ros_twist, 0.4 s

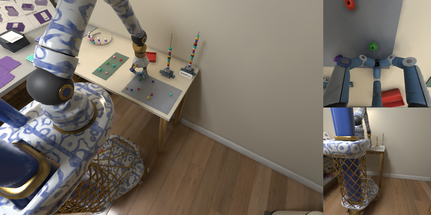R 502 -9 788, 0 0 -100, 47 88 0, 12, tips 0 -14 132, 12 7 132, -12 7 132. Base. Camera -58 -402 1479, 50 21 -84, 47 -88 6

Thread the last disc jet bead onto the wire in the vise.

twist: {linear: {x: 0.000, y: -0.001, z: 0.011}, angular: {x: 0.00, y: 0.00, z: 0.00}}
gripper: {position: 0.000}
thumb: {thumb_x: 0.000, thumb_y: 0.000, thumb_z: 0.000}
index: {index_x: 0.000, index_y: 0.000, index_z: 0.000}
middle: {middle_x: 0.000, middle_y: 0.000, middle_z: 0.000}
cmd_vel: {linear: {x: 0.000, y: 0.000}, angular: {z: 0.000}}
